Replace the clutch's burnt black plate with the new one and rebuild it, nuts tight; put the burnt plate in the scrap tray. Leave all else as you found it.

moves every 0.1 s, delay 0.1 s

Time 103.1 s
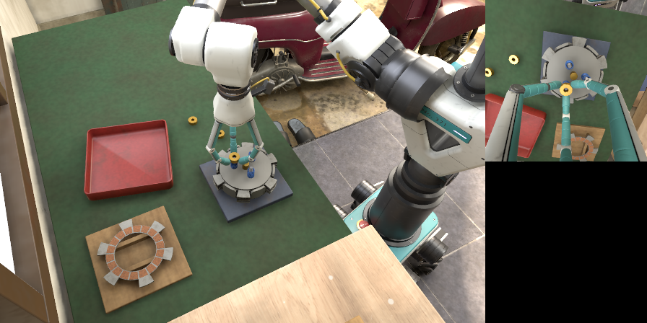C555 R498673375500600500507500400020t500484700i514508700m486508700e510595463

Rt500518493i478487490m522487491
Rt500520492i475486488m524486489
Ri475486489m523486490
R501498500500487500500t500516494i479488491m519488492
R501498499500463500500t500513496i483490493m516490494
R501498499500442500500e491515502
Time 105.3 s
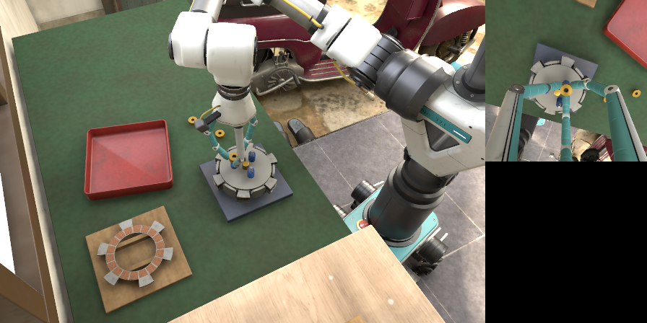C555 R498673375500600500455500589018t500485699i513508699m486508699e502610463

R502498500500425500500
R501498500500425500500
R501498500500425500500i483488493m517491493e496510500
R501498500500425500500t500514495i482488492m518491492
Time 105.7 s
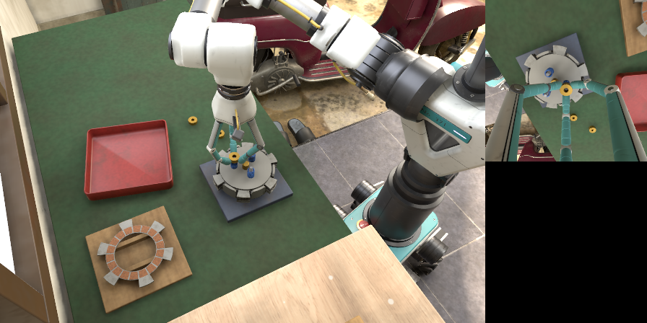C555 R498673375500600500405500532018t500485699i513508699m487508699e501612463

R501498500500425500500t500515495i481487492m519490492
R501498500500426500500t500513496i484489493m517492494
R502498500500426500500i483489493e497508499
R502498500500438500500t500507498i491494497m508496497
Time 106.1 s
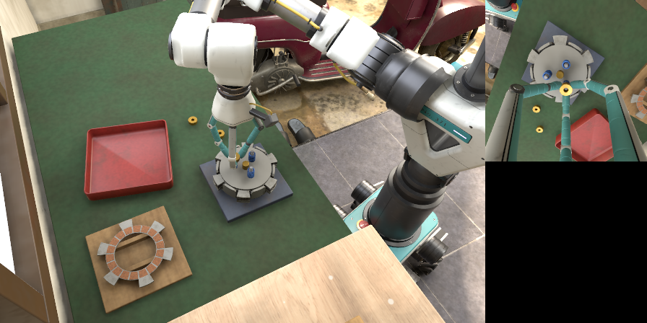C555 R498673375500600500422500438018t500485699i513507699m487508699e500614463

R501498500500460500500t500499500i499500500m500499500
R501497500500494500500i501500500m499500500
R501495500500531500500t500498500i501500500m499501500e501499500
R502492499500557500500t500501500m501500500e501498501
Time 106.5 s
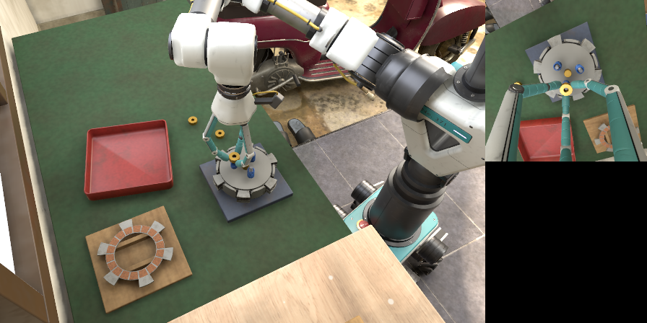C555 R498673375500600500450500413022t500483699i515508700m485508699e500615463

R502491499500571500500t500499500m500500499
R502492500500574500500t500495499i504503499m496502499
R501495500500575500500t500494500m495503500
R501497500500576500500t500496500e503496503
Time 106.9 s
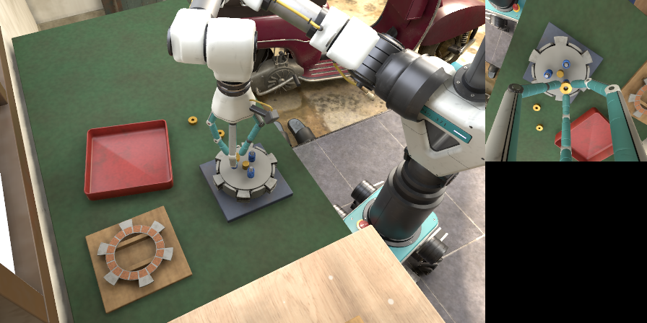C555 R498671375500600500403500476027t500479699i517509699m483510699e501612463

R501498500500576500500
R502499500500576500500
R502498500501575500500e503494501
R502498500501575500500
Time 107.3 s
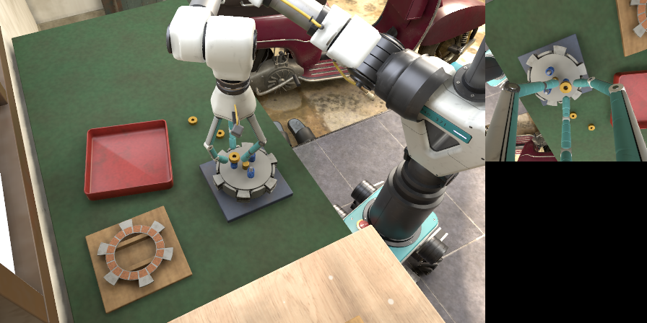C555 R498670375500600500421500561033t500477699i520511699m480512699e502609463

R501499499500576500500e502497500
R501499500500576501500
R502499500500576501500
R502498500500576500500e504494502
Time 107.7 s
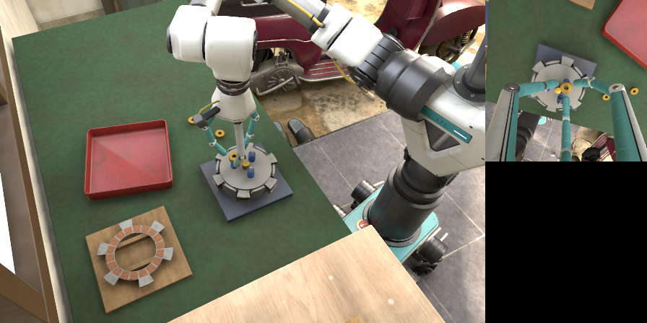C555 R498670375500600500499500600033t500477699i520511699m480512699e503607463

R502498499500576500500
R501499500500575500500
R501499500501575500500e504493501
R502499500500575500500
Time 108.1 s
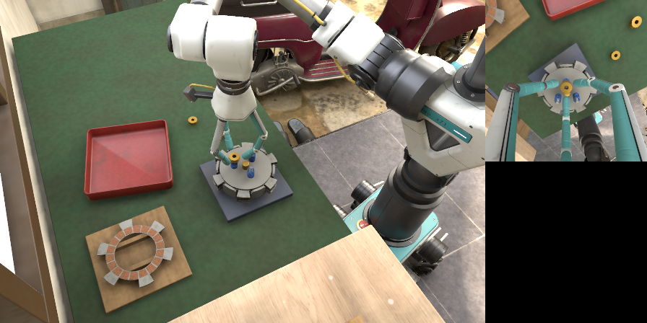C555 R498670375500600500577500563033t500477699i520511699m480512699e505603464

R502499500500576500500
R502499500500576500500t500501500i498499500m502499500e506491501
R502500500500576500500t500507498i491495497m510494497
R501502500501575500500t500502500i498499500m503498500e505491500
